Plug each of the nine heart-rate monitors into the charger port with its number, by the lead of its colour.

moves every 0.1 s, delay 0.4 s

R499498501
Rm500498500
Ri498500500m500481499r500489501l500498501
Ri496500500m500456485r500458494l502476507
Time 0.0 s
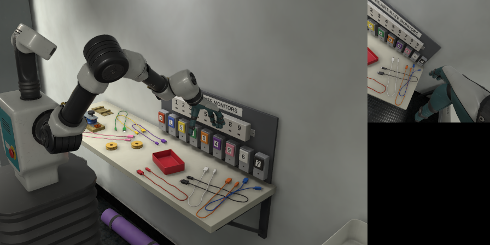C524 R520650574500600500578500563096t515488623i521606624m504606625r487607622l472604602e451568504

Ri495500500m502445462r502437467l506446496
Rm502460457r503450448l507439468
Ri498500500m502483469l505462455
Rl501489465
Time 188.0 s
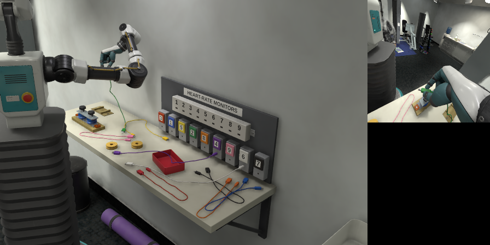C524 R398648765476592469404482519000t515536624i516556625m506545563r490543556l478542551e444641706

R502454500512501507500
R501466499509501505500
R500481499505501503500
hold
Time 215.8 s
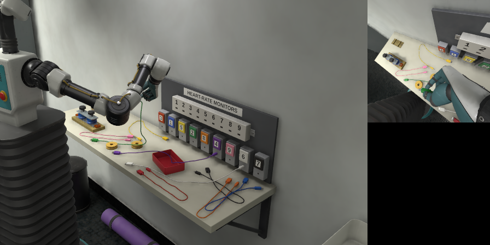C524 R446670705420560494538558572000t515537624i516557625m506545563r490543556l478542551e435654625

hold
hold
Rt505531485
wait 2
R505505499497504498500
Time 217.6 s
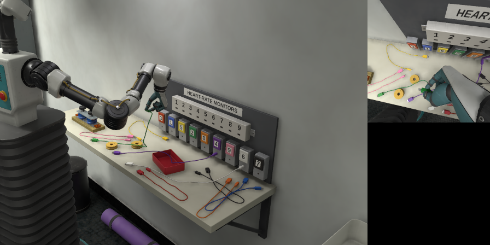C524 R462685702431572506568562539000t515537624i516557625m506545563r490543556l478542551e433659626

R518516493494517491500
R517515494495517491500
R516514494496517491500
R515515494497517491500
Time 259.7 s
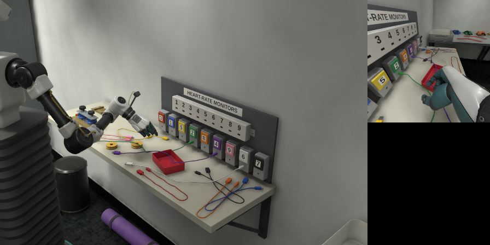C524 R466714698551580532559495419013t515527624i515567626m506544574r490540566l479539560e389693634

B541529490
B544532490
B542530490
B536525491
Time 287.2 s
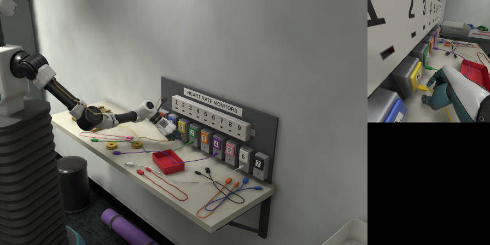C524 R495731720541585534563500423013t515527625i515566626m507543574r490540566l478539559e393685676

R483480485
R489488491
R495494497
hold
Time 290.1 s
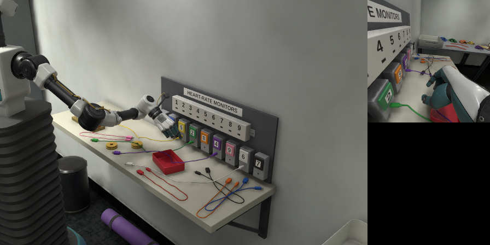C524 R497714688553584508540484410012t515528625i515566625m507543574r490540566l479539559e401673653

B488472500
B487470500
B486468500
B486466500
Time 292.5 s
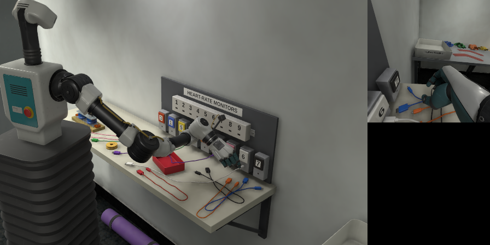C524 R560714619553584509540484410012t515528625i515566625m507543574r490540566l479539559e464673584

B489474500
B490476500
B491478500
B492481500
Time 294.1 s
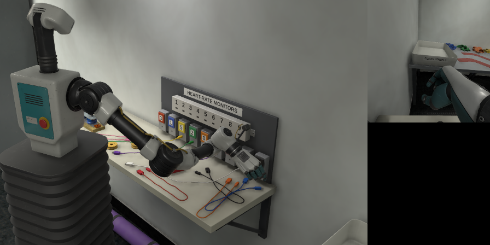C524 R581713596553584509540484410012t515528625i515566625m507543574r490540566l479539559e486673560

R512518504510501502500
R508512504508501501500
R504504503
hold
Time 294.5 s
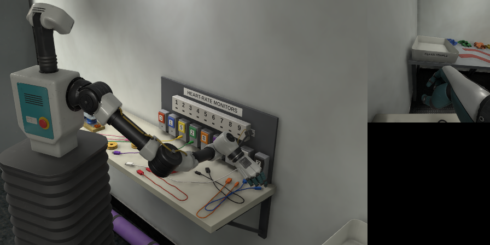C524 R583721595550586513540491409012t515528625i515566625m507543574r490540566l479539559e485675561

R499498500
hold
hold
hold
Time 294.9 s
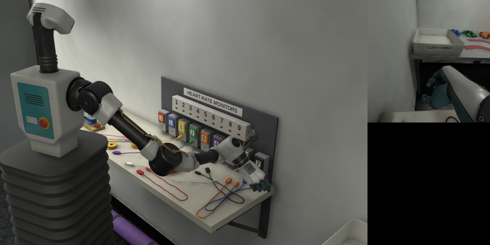C524 R587726596549585520539500408012t515528625i515566625m507543574r490540566l479539559e485677566

hold
R499497499
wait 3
R497502513t500498500i500502500
R495506525
R492510536
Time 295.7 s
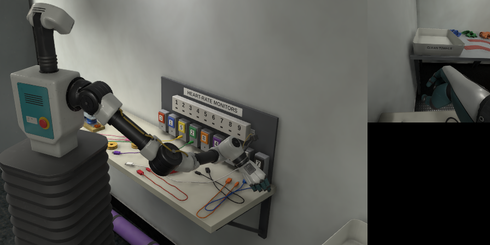C524 R587726596549585520539500408012t515528625i515566625m507543574r490540566l479539559e485677566

R492510538
R492512539500500499500
R492513536
R494515525
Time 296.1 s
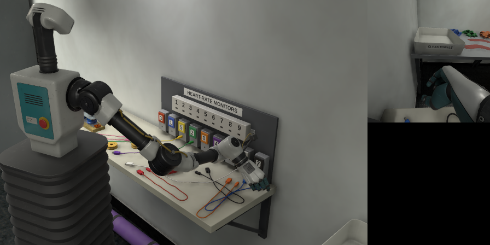C524 R586727599549585520539500408013t515527625i515567625m507543574r490540566l479539559e484679571

R496516513
R498516503
R498514500
R499507499
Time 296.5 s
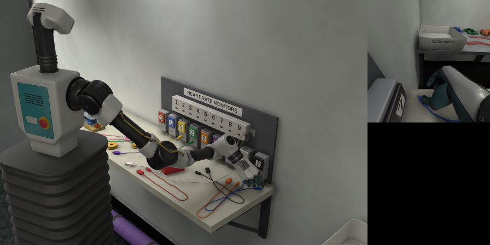C524 R584733615549585520539500408015t515526625i515568625m507543574r490540566l479539559e481684588

hold
hold
R498498499t500506500i500495500
hold
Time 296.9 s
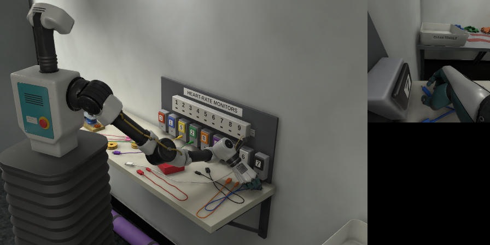C524 R583740619549585520539500408015t515526625i515568625m507543574r490540566l479539559e479684595

Rt499506500i500495500
Rt499505500i500495500
Rt499505500i500495500
Rt499505500i500495500
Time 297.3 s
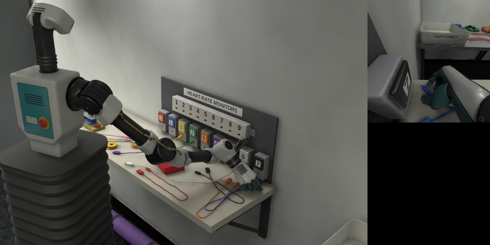C524 R583740619549585520539500408011t516528625i515566625m507543574r490540566l479539559e479684595

Rt499502499i500498499
Rt500513495i502487495m500500498r500500498l500500499
Rt502525489i504476489m500500497r500500497l500500497
Rt503527488i505475488m500500497r500500497
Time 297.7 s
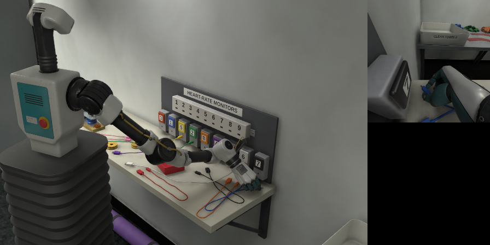C524 R583740619549585520539500408004t516533625i515560626m507543574r490540566l479539559e479684595

Rt503518493i502482492m500500497r500500497l501500497
Rt505510497i498487495m500500497r500500497
Rm500500497r500500497l501501498
Rt507511497m500500497r500500497l500500498
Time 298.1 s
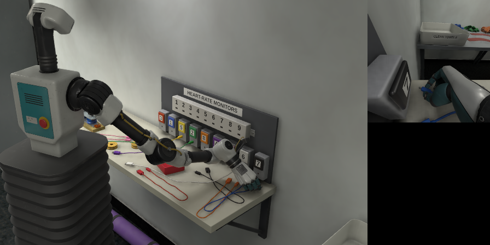C524 R583740619549585520539500408000t514538623i520558625m507543572r490540564l479539557e479684595

Rm500500497r500500497l500500498
hold
Ri502487495m500500497r500501498l500501498
hold
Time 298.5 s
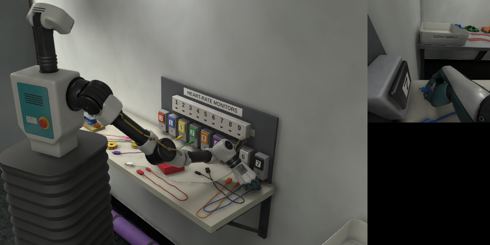C524 R583740619549585520539500408000t514537624i516558625m507543569r491540561l479540554e479684595

R498495499499500500500
R495491497495499499500t502513495m500501498r499501499l500501499
R493487494491499498500
R491485493489498497500
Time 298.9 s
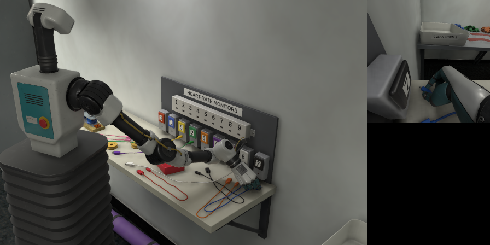C524 R583740619549585520539500408000t516536624i516558625m507543565r491540558l479540552e479684595

R491482493488498496500r500502499
R488478492486499495500
R486474490484499494500
R483471489482499493500t503515495i503485495m500501500
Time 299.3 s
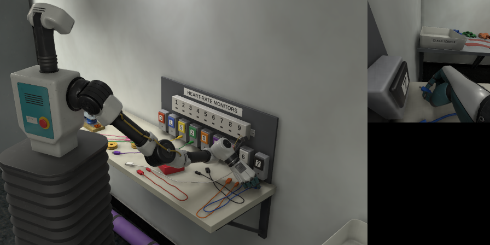C524 R582738617550585514539492408000t516536624i516558625m507544563r490541557l478541551e479685593

R482468487481499492500t503519493i503482493
R481466487481500491500t503522492i504479491
R481464487482500491500t503524490i504476489
R481460488482500490500t504527488i505473487
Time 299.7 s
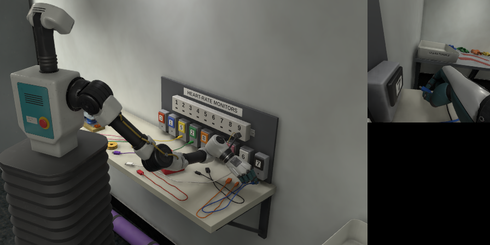C524 R577729613556583498540471413000t516536624i516558625m507545563r490543556l478541551e476688589

R482457489483500489500t505528486i506471485
R483454490483500488500
R485451491483499488500
R488447494484499487500t504527487
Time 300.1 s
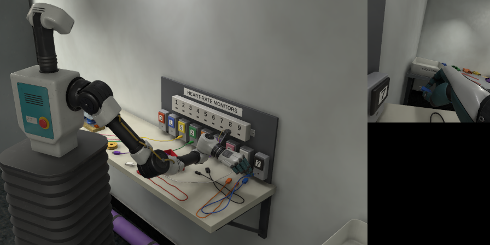C524 R570715607565573478536445424000t516537624i516558625m507545563r490543556l478541551e473691582

R491444496485499486500
R494442499486499486500
R496442501487499487500
R499442503489500488500t504527488
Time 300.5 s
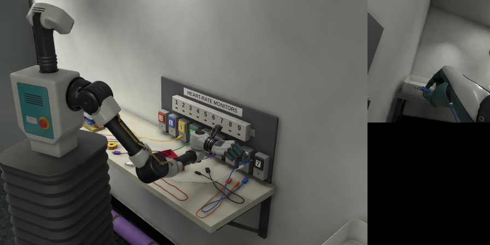C524 R564696603575555464526424440000t516538623i516558625m507545563r490543556l478541551e473690573

R501442504491500489500t504524490i505474488
R503441506493500489500t503516494i504482492m500500499r500501499l500501500
R505441507494500489500t502511496i502487495
R506441507496499490500
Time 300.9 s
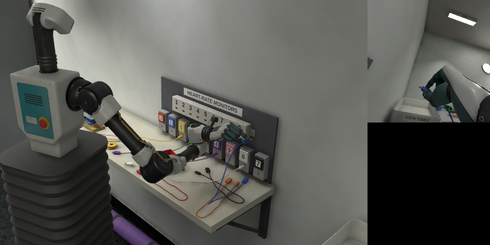C524 R563673602584533457512411456000t516538623i516558625m507545563r490543556l478541551e477685567

R506441506499498491500
R506441506501498492500m500500501
R506441507502497493500
R505440507503496493500
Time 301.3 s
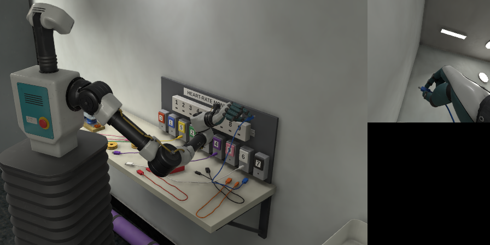C524 R565649604587516454498406465000t516536624i517558625m507545562r490544555l478542551e484677566

R504441506504494493500
R503444505504494494500
R503448504504493494500
R501457503503494495500
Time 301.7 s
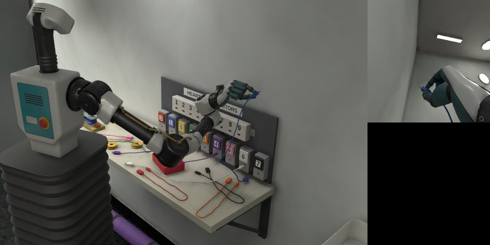C524 R568626607590507457490408463001t516536624i516558625m507545563r490544555l478542551e492669568

R500468501502495496500t502513496
R499482501
hold
hold
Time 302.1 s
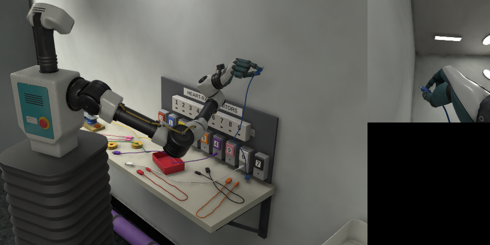C524 R570605609594502465486411457001t517536624i516558625m507545563r490544555l478542551e497661571

hold
hold
hold
R497499501
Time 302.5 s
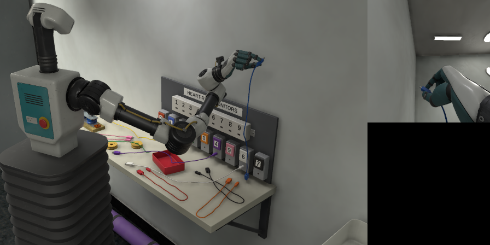C524 R570598609595500468486412455001t517536624i516558625m507545563r490544555l478542551e498658572

hold
hold
R499498500
hold
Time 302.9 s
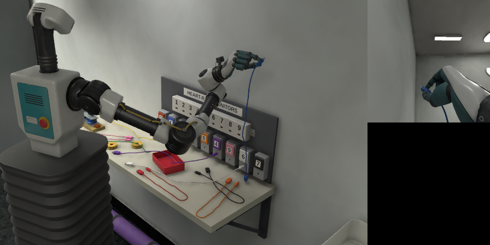C524 R570599609595500468485412455001t517536624i516558625m507545563r490544555l478542551e498658572

hold
hold
hold
hold
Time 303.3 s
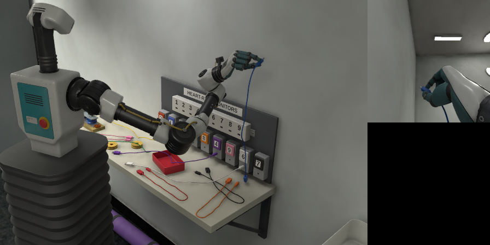C524 R570599609595500468485412455001t517536624i516558625m507545563r490544555l478542551e498658572

R498498501
R499498502
R499498503500499500500
R499498503501498500500
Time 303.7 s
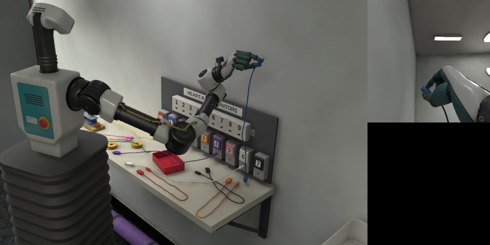C524 R570599609595500468485412455001t517536624i516558625m507545563r490544555l478542551e498658572

R499498503501498500500
R500498504501498500500
R500498505501497501500
R500498506501496501500
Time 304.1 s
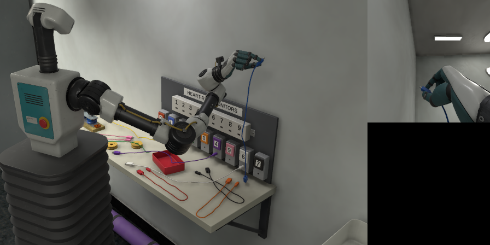C524 R570599610595500469486412455001t517536624i516558625m507545563r490544555l478542551e498658573

R500497507501496501500
R500497507501496500500
R500497508501496501500
R501498509501495501500
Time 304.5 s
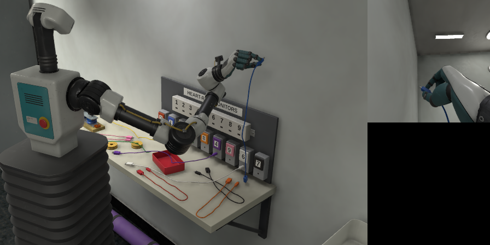C524 R571599611596501472487412454001t517536624i516558625m507545563r490544555l478542551e498659574

R501497509502495501500
R501497509502495501500
R501496510502494501500
R501497510502494501500
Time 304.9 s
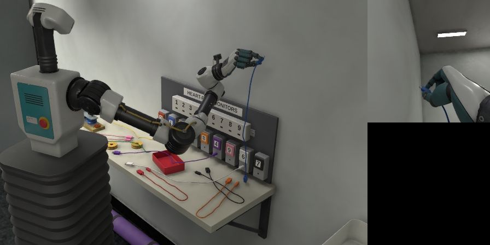C524 R572598615598503478492413452001t517536624i516558625m507545563r490544555l478542551e498660575

R500496510502494500500
R500496510502494500500
R501495510502494501500
R501494510503494501500
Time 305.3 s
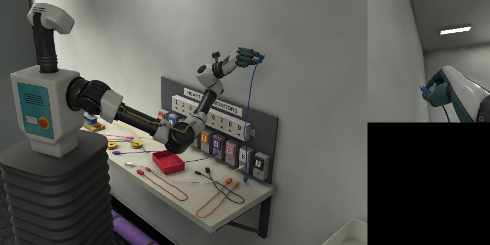C524 R573598619599505486497414449001t517536624i516558625m507545563r490544555l478542551e497661578

R500494510503495501500
R500493509502495500500
R500491509502494500500
R499489508503494499500
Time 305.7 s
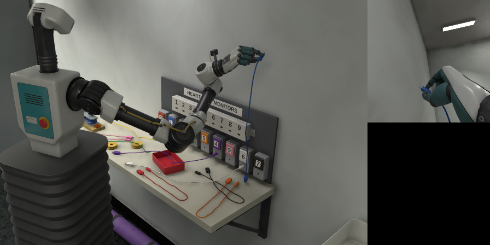C524 R574597623600506494502416446001t517536624i516558625m507545563r490544555l478542551e497662581

R497485507505494499500
R496483506505494499500
R494480505506494498500t501512496
R491478504507495497500
